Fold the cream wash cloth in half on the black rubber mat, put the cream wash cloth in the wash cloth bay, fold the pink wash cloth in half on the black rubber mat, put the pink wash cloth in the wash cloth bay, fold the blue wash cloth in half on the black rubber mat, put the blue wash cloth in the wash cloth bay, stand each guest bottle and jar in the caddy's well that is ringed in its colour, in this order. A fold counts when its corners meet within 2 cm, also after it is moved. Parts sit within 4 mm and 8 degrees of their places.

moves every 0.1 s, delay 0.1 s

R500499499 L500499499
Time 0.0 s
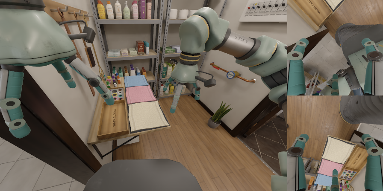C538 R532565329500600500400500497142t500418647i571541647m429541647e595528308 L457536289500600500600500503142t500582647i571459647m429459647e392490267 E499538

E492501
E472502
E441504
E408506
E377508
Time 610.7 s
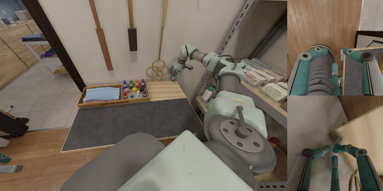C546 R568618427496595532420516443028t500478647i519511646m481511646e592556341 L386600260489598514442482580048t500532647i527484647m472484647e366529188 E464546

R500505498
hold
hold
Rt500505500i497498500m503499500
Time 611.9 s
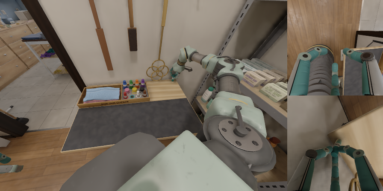C546 R568620427496595532420517443017t500484647i515509647m486508647e592557341 L386600260489598514442482580048t500532647i527484647m472484647e367529188 E464546

Ri492495496m507496496
Ri494496497
hold
Ri494495497m506495497
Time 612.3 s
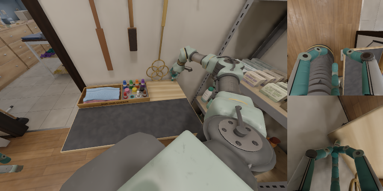C546 R568620427496595532420517443014t500486646i513508646m487508646e592557341 L386600260489598514442482580048t500532647i527484647m472484647e367529188 E464546

hold
hold
R500496498
R501493498
R503489496
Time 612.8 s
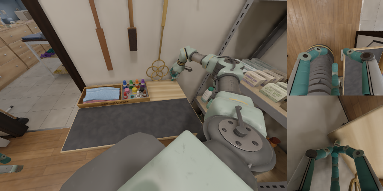C546 R568620427496595532420517443014t500486646i513508646m487508646e592557341 L386600260489598514442482580048t500532647i527484647m472484647e367529188 E464546

R504486494
R506484490
R506483485
R506482480
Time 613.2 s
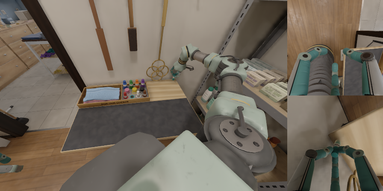C545 R568611430496594533420517442014t500486646i513508646m487508646e594550344 L386595264489598514442482579048t500532647i527484647m472484647e367524191 E464546

R505481474
R502480470
R497480466
R492481464
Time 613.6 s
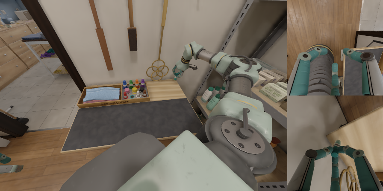C546 R571611417496594533420517443014t500486646i513508646m487508646e602553333 L386600260489598514442482580048t500532647i527484647m472484647e366529188 E464546

R487481464
R481483466
R476485468
R471487471
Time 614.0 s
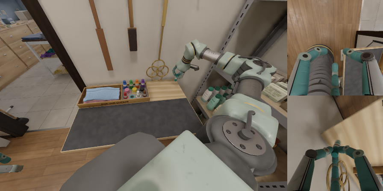C546 R565605406496594533420517443014t500486646i513508646m487508646e607552329 L386600261489598514442482580048t500532647i527484647m472484647e366529188 E464546

R469489473499500501500
R467490476498499501500
R466491477
R465491478498500500500
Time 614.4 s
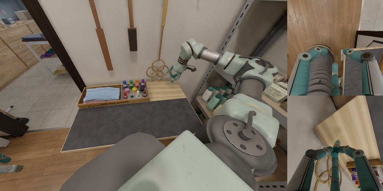C546 R555603399496595532420516442014t500486646i513508646m487508646e607552329 L386600261489598514442482580048t500532647i527484647m472484647e366529188 E464546

R464492478498500500500
R464492479497500500500e484495514 Le500500502
R464493479
R464493480497500500500
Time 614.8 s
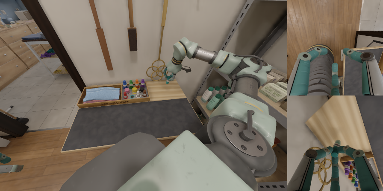C546 R544601392496596529420514442014t500486646i513508646m487508646e603551333 L386600261489598514442482580048t500532647i527484647m472484647e366529188 E464546

R464493480497500500500
R463493480497500500500
R463493481497500500500
R462494481497500500500
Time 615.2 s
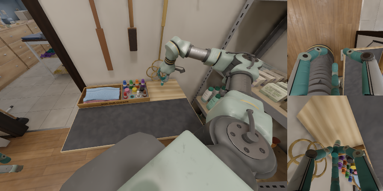C546 R533599386496596526420513442014t500486646i513508646m487508646e597550338 L386600261489598514442482580048t500532647i527484647m472484647e367529188 E464546

R462494482
R462495483498500500500
R462496484498500500500
R461497486497500500500
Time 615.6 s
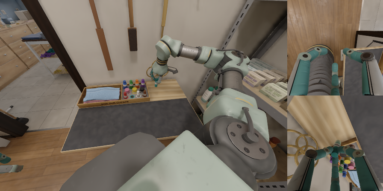C546 R521598381496597524420511441014t500486646i513508646m487508646e589549343 L386600260489598514442482580048t500532647i527484647m472484647e367529188 E464546

R461498487
R460498488
R460498488499500501500e465494515
R460498489499500501500m505494497e465495514
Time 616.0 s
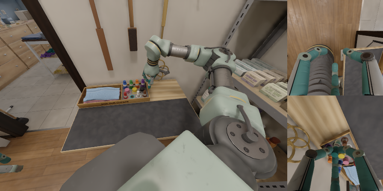C546 R506595372496598522420510440014t500486646i513508646m487508646e577545343 L385597254489598514442482579048t500532647i527484647m472484647e366526181 E464546

R460498490
R460499490499500500500
R460499490
R461500491
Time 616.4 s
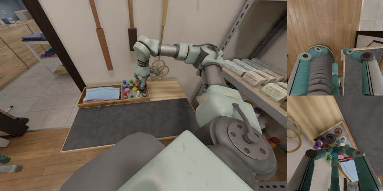C546 R493595369496598521420509440014t500485646i513508646m486507646e565544347 L385597254489598514442482579048t500532647i527484647m472484647e366526181 E464546

R464501492
R467505493
R472509494
R478515495
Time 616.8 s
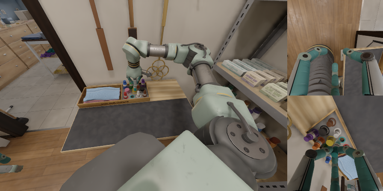C546 R482596367496598520420509440014t500485646i513508646m486507646e555544350 L385597254489598514442482579048t500532647i527484647m472484647e366526181 E464546

R485518497
R491520498
R496520499
R498518499
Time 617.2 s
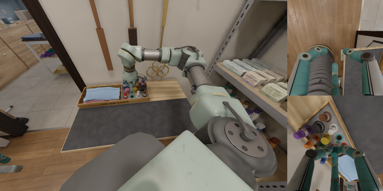C546 R478602366496598521420509440014t500485646i513508646m486507646e551548350 L385597254489598514442482579048t500532647i527484647m472484647e366526181 E464546

R500516499
R500513499
R501511499
R501508499
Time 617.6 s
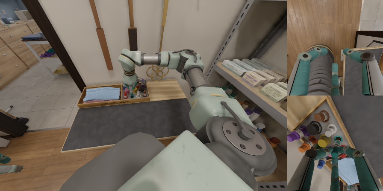C546 R478607366496598521420509440014t500485646i513508646m486507646e551551350 L385597254489598514442482579048t500532647i527484647m472484647e366526181 E464546

R501506499
hold
hold
hold
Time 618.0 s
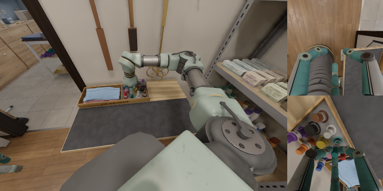C546 R478609366496598521420509440014t500485646i513508646m486507646e551552350 L385597254489598514442482579048t500532647i527484647m472484647e366526181 E464546

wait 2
R501499499m506496497
R501499500
hold
R502499500
hold
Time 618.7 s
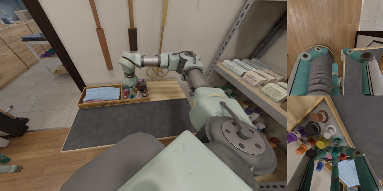C546 R478609366496598521420509440014t500485646i513508646m486508646e551552350 L385597254489598514442482579048t500532647i527484647m472484647e366526181 E464546

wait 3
R500499500
R500500500
hold
R501501499
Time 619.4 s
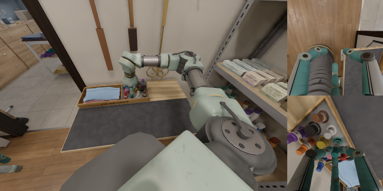C546 R478610366496598521420509440014t500485646i513508646m486508646e551553350 L385597254489598514442482579048t500532647i527484647m472484647e366526181 E464546

R501502499
R501503499
R501504499
R501506499
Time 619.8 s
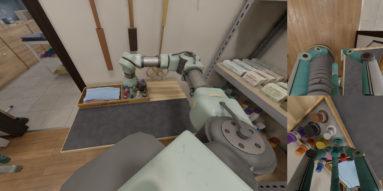C546 R478611366496598521420509440014t500485646i513508646m486508646e551553350 L385597254489598514442482579048t500532647i527484647m472484647e366526181 E464546

R501508499
R501509499
R501509500
R501507500
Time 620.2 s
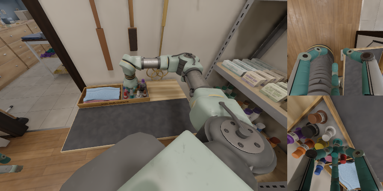C546 R478613366496598520420509440014t500485646i513508646m486508646e551555350 L385597254489598514442482579048t500532647i527484647m472484647e366526181 E464546

R500506500
R500504499i495494497
R501503499
R501501499
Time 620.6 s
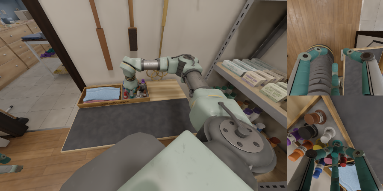C546 R478616366496598521420509440014t500485646i513508646m486508646e551556350 L385597254489598514442482579048t500532647i527484647m472484647e366526181 E464546

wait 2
Rt500503499i497497499m503498499
Rt500501500i499500500m501500500
Rt500498500i501501500m499501500
Rt500497500i503501500m497501500
Rt500496500i504502500m496502500
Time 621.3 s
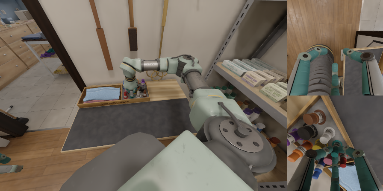C546 R478616366496598521420509440017t500484647i514508647m486509646e551556350 L385597254489598514442482579048t500532647i527484647m472484647e366526181 E464546

Rt500495500i505502500m495502500
Rt500496500m497502500
Rt500497500
Ri501501500
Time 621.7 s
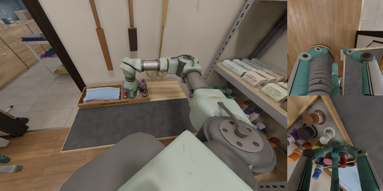C546 R478616366496598521420509440027t500478647i519510647m481511646e551556350 L385597254489598514442482579048t500532647i527484647m472484647e366526181 E464546

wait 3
R501496499
R501493499
R501488499
R501484499
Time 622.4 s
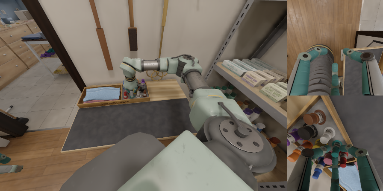C546 R478615366496598521420509440028t500478647i519511647m481511646e551556350 L385597254489598514442482579048t500532647i527484647m472484647e366526181 E464546

R501479499
R503475498
R507472494
R513470490
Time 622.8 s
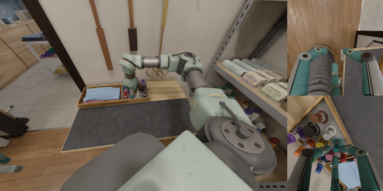C546 R479609366496598521420509440028t500478647i519511647m481511646e552552350 L385597254489598514442482579048t500532647i527484647m472484647e366526181 E464546

R519469486
R525470483t500498500i502501500m498501501
R530472480
R534475479t500496500i503502500m496502500
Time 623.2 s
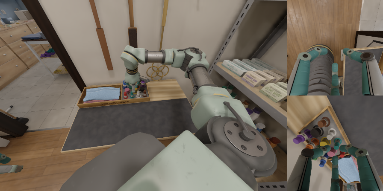C546 R484600362495598521420509440030t500477647i520511647m480511647e558547349 L385597254489598514442482579048t500532647i527484647m472484647e366526181 E464546

R536478478t500495500i504503500m495503500
R537480478t500497500i503502500m497502500
R537482477t500493500i506504500m494504500
R537484476t500497500i503502500m497502500
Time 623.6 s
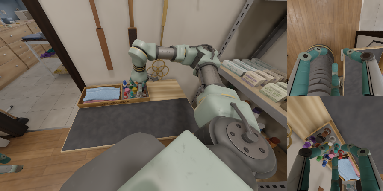C546 R495593355495598521420509440039t500472647i524514647m476514647e569544346 L385597254489598514442482579048t500532647i527484647m472484647e366526181 E464546

R535486477t500493500i507504500m493504500
R533488479t500497500i503502500m497502500
R529490481t500494500i505503500m495503500
R526492483t500497500
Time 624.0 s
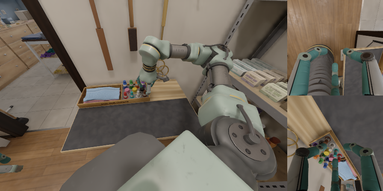C546 R506589349495598521420509440052t500466647i529517647m471517647e579542342 L385597254489598514442482579048t500532647i527484647m472484647e366526181 E464546

R522493485t500497500i503502500m497502500
R519494487i502501500m498501500
R514496490
R511497492
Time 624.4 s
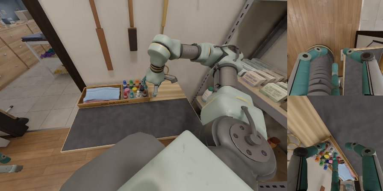C546 R513587344496598521420509440059t500463647i533519647m468519647e584542340 L385597254489598514442482579048t500532647i527484647m472484647e366526181 E464546

hold
R504498497
hold
hold
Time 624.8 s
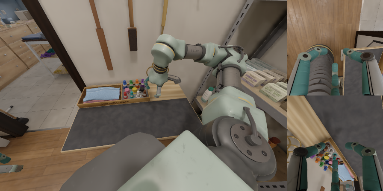C546 R515587343496598521420509440059t500462647i533519647m467519647e586542339 L385597254489598514442482579048t500532647i527484647m472484647e366526182 E464546

hold
hold
hold
hold
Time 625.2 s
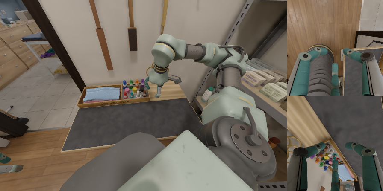C546 R515587343496598521420509440059t500462647i533519647m467519647e586542339 L385597254489598514442482579048t500532647i527484647m472484647e366526181 E464546

hold
hold
hold
hold
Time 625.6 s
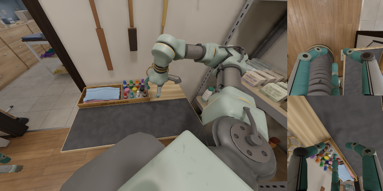C546 R515587343496598521420509440059t500462647i533519647m467519647e586542339 L385597254489598514442482579048t500532647i527484647m472484647e366526181 E464546

done
